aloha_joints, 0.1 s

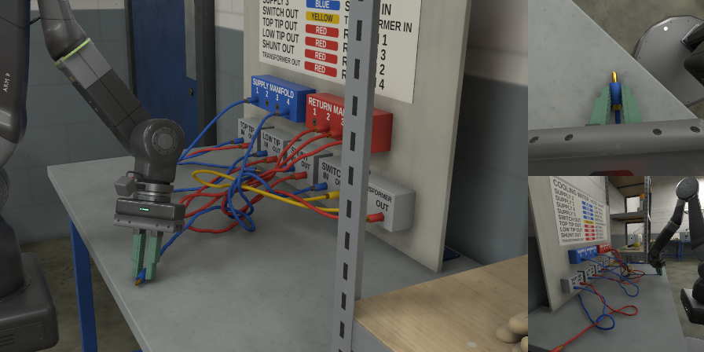R joints 17 26 119 -25 47 135, 308 -207 15, -23 -25 -94, -73 69 0, 14. Torso joints 366. Base. Camera 60 -1128 498, 44 84 -31, 89 -46 1
[0.292, 0.453, 2.080, -0.429, 0.815, 2.362, 0.13, 0.366, 0.000, 0.000, 0.000]

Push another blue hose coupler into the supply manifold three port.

[0.293, 0.455, 2.078, -0.429, 0.815, 2.361, 0.00, 0.366, 0.000, 0.000, 0.000]
